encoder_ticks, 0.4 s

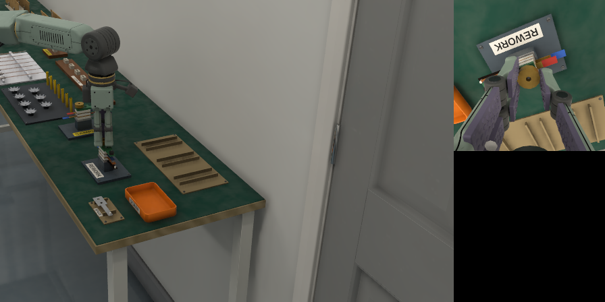R joints -51 110 78 113 67 93 -38, 646 -70 94, 0 0 -100, 44 90 0, 22. Torso joints 563. Camera -10 -1458 867, 53 71 -47, 82 -58 6
1465,3297,2937,3338,2813,3102,1612,22,563

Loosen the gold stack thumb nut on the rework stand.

1463,3301,2937,3339,2810,3099,984,13,563
